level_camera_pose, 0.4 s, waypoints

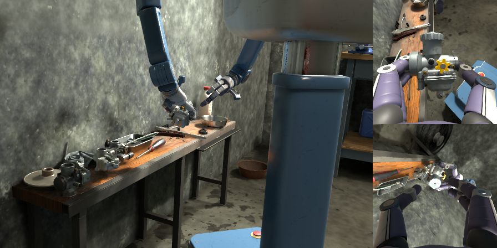R 95 237 1444, -61 39 -69, 35 -65 -67, 53, tips 0 -36 146, 12 35 146, -12 34 146. L -2 278 1346, 29 67 69, 85 16 -50, 65, tips 0 48 145, 12 -34 145, -12 -33 145. Camera 460, 1 23 97, 100 -5 0
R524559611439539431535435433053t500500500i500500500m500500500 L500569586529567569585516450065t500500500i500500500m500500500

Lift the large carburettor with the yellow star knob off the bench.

R524559611439539431535435433054m500501500 L506569589539561569580515441050t500468494i500520497m500521496
